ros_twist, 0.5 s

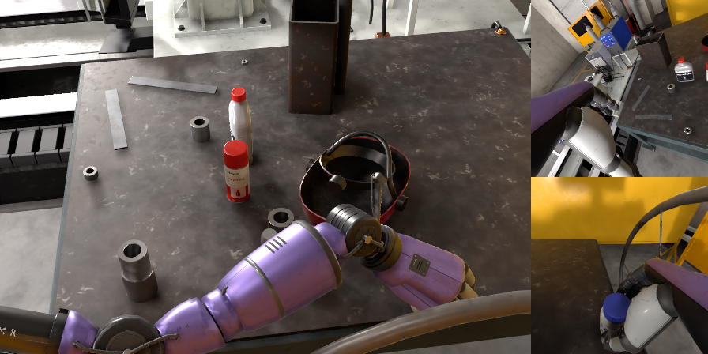R 925 -1049 97, 43 8 -90, 18 -98 0, 89, tips 27 22 218, 37 136 220, 7 137 219, -22 138 213, -48 133 191. L 656 121 563, 0 0 -100, -100 0 0, 168, tips 26 19 216, 37 -182 218, 7 -183 219, -22 -184 213, -49 -181 180. Camera 5 -1315 1292, 56 45 -69, 61 -79 -2

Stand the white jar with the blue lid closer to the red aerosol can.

right_twist: {linear: {x: 0.001, y: 0.001, z: -0.030}, angular: {x: 0.00, y: 0.00, z: 0.00}}
right_gripper: {position: 0.059}
right_thumb: {thumb_x: 0.000, thumb_y: 0.020, thumb_z: -0.002}
right_index: {index_x: 0.000, index_y: -0.016, index_z: -0.002}
right_middle: {middle_x: 0.000, middle_y: -0.012, middle_z: -0.001}
right_ring: {ring_x: 0.000, ring_y: -0.022, ring_z: 0.000}
right_little: {little_x: 0.000, little_y: -0.009, little_z: 0.000}
left_twist: {linear: {x: 0.000, y: 0.000, z: 0.000}, angular: {x: 0.00, y: 0.00, z: 0.00}}
left_gripper: {position: 0.168}
left_thumb: {thumb_x: 0.000, thumb_y: 0.000, thumb_z: 0.000}
left_index: {index_x: 0.000, index_y: 0.000, index_z: 0.000}
left_middle: {middle_x: 0.000, middle_y: 0.000, middle_z: 0.000}
left_ring: {ring_x: 0.000, ring_y: 0.000, ring_z: 0.000}
left_little: {little_x: 0.000, little_y: 0.000, little_z: 0.000}
